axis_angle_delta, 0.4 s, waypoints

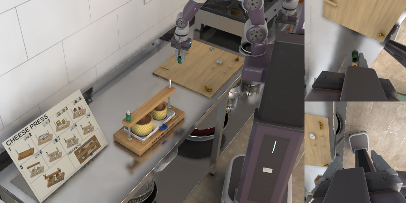R 282 47 299, 0 0 -100, 0 -100 0, 94. L 29 541 215, 1 0 -100, -15 -99 0, 21. Base. Camera -1666 219 1361, 74 21 -64, 27 -96 0

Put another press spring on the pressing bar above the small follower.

right position: 0.0 0.0 0.0
left position: -11.4 0.4 3.3; rotation: -0.09 1.00 -0.01 0.7; gripper: 0.0
